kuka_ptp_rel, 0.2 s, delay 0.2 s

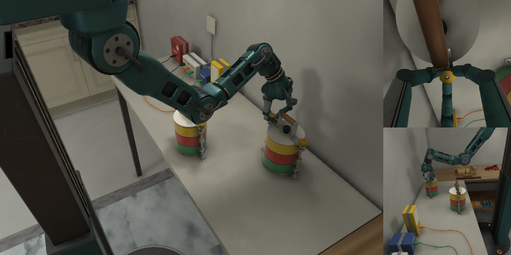R joints -15 34 77 -30 -84 -133, 597 78 177, 0 0 -100, -81 59 1, 20, tips 0 -18 151, 15 9 151, -17 10 151. Torso joints 836. Base. Camera 8 -565 860, 30 69 -66, 90 -43 -4

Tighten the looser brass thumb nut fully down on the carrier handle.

GRIP(26.3)
SET_thumb({thumb_x 0.0, thumb_y -2.1, thumb_z 0.3})
SET_index({index_x 1.8, index_y 2.1, index_z 0.6})
SET_middle({middle_x -1.5, middle_y 1.9, middle_z 0.5})
